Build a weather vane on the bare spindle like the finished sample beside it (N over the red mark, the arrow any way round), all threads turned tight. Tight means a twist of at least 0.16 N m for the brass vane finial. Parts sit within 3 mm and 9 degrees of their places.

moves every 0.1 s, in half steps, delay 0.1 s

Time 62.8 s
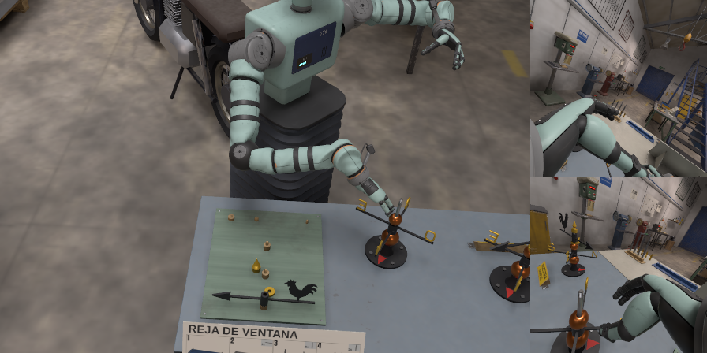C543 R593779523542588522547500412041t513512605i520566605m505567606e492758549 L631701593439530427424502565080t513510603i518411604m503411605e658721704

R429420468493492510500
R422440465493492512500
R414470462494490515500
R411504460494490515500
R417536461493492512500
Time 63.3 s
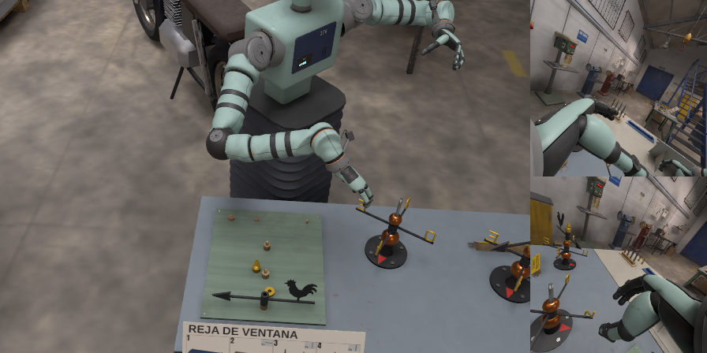C543 R572763513530594518553499415041t513512605i520566605m505567606e476743543 L631701593439530427424502565080t513510603i518411604m503411605e658721704

R423558465493492510500
R426570469493492510500
R429572468491494511500
R432572471492494509500e469522526
R432570471493494510500e474522526
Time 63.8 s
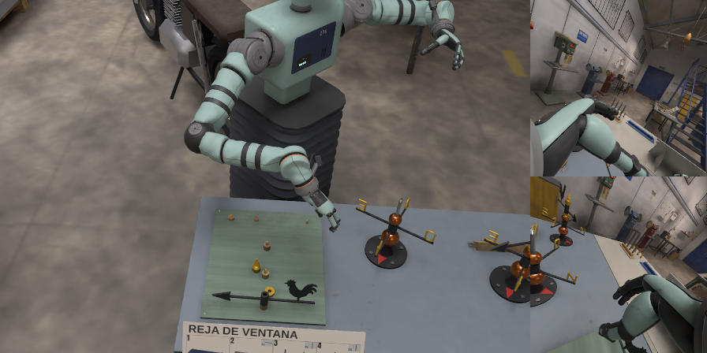C543 R550780503519597513560500420041t513512605i520566605m505567606e462744549 L631701592439530427424502565080t513510603i518411604m503411605e658721704

R430572470493494510500
R430572470492494509500
R430572470492494509500
R430570470492494509500
R432572471492494509500
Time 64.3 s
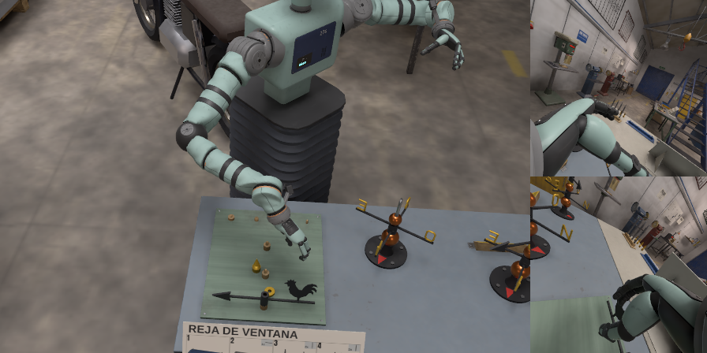C543 R531801494509599508565500424041t513512605i520566605m505567606e455749555 L631701592439530427424502565080t513510603i518411604m503411605e658721704

R437574474492494509500
R443572476492494508500
R458562482493494506500
R477546493494496504500
R492528499497500503500
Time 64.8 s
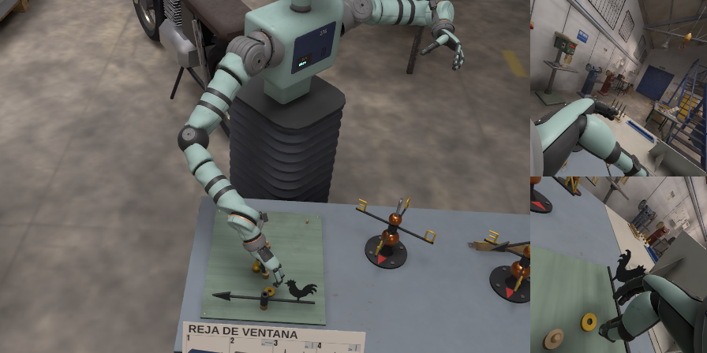C543 R514821486502600502569500428041t513512605i520566605m505567606e457755558 L631701592439530427424502565080t513510603i518411604m503411605e658721704

R497512501
R499502502499500502500
hold
hold
hold
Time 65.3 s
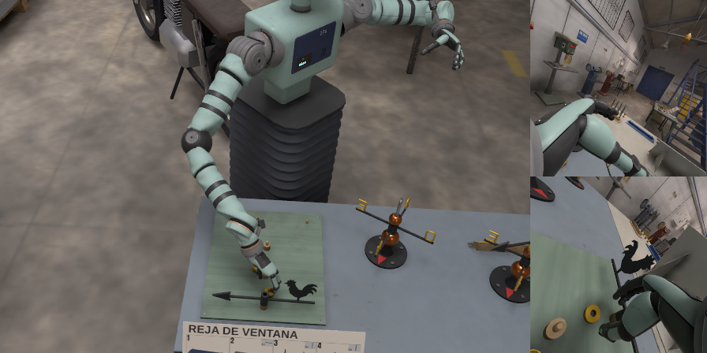C543 R513826486500600501570500428041t513512605i520566605m505567606e458757559 L631701592439530427424502565080t513510603i518411604m503411605e658721704

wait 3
R501496503
hold
hold
R508514508498500499500
R514532513
R511542511498498499500
R506546507t500503500i500498500m500497500
